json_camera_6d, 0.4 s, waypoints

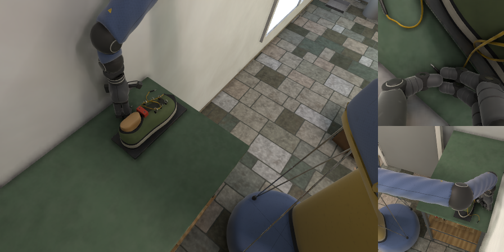R -262 -64 968, -5 55 84, 13 83 -54, 0, tips 0 -8 157, 15 8 158, -15 7 158. Base. Camera 792, 5 -54 -84
{"arm": {"position": [-0.262, -0.064, 0.968], "rotation": [0.990, -0.081, 0.113, 0.130, 0.833, -0.538], "gripper": 0.000, "thumb": [0.000, -0.008, 0.157], "index": [0.015, 0.008, 0.158], "middle": [-0.015, 0.007, 0.158]}, "base": [0.000, 0.000, 0.000]}

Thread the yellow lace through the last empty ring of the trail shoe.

{"arm": {"position": [-0.261, -0.070, 0.959], "rotation": [0.991, -0.076, 0.113, 0.125, 0.833, -0.538], "gripper": 0.000, "thumb": [0.000, -0.008, 0.157], "index": [0.015, 0.007, 0.159], "middle": [-0.015, 0.007, 0.159]}, "base": [0.000, 0.000, 0.000]}
